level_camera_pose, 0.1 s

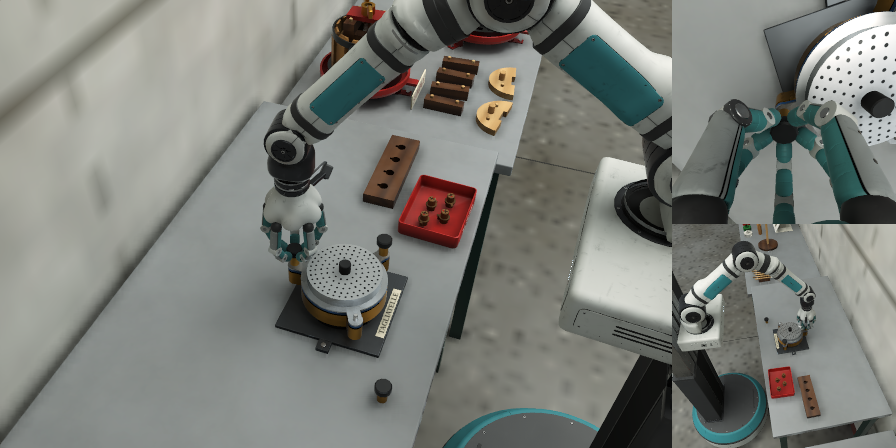R -62 895 866, 0 100 0, 1 0 -100, 23, tips 0 -19 145, 19 -6 145, 12 16 146, -12 16 145, -19 -6 145. Base. Camera 1010, 1 69 72, 100 -2 0
R484724467500600500501500400023t500500500i500500500m500500500r500500500l500500500 B500500500

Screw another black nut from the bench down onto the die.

R484724467500600500456500410008t500519489i475508483m483478482r515479484l526509482
